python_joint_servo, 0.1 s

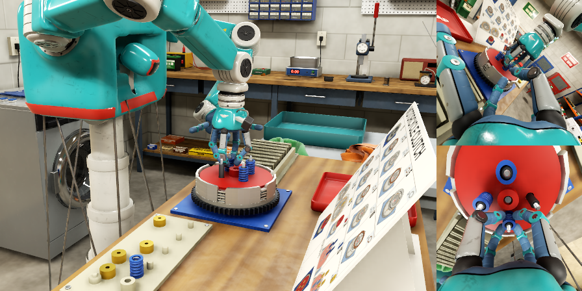R joints 96 49 -107 106 -84 59 77, 432 -185 943, 0 -1 -100, -99 11 0, 21, tips 0 -18 122, 17 0 123, 0 17 123, -17 0 123. L joints 84 25 -127 113 -55 -72 -39, 388 -44 979, 52 -85 1, 0 2 100, 12, tips 0 13 123, 96 0 109, 0 -13 123, -93 0 111. Torso joints 508. Base. Camera 657 -1074 1242, -26 92 -28, 96 28 2
right.servo_j([1.672, 0.862, -1.872, 1.842, -1.459, 1.031, 1.343])
right.gripper.move(0.021)
right.move_thumb(0.000, -0.018, 0.122)
right.move_index(0.017, 0.000, 0.123)
right.move_middle(0.000, 0.017, 0.123)
right.move_ring(-0.017, 0.000, 0.123)
left.servo_j([1.464, 0.436, -2.218, 1.973, -0.964, -1.255, -0.686])
left.gripper.move(0.012)
left.move_thumb(0.000, 0.013, 0.123)
left.move_index(0.096, 0.000, 0.109)
left.move_middle(0.000, -0.013, 0.123)
left.move_ring(-0.093, 0.000, 0.111)
torso.move(0.508)
base.move(0.000, 0.000, 0.000)

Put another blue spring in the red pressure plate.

right.servo_j([1.676, 0.866, -1.869, 1.845, -1.455, 1.035, 1.342])
right.gripper.move(0.030)
right.move_thumb(0.000, -0.023, 0.122)
right.move_index(0.022, 0.000, 0.123)
right.move_middle(0.000, 0.023, 0.123)
right.move_ring(-0.022, 0.000, 0.123)
left.move_thumb(0.000, 0.012, 0.123)
left.move_ring(-0.096, 0.000, 0.108)
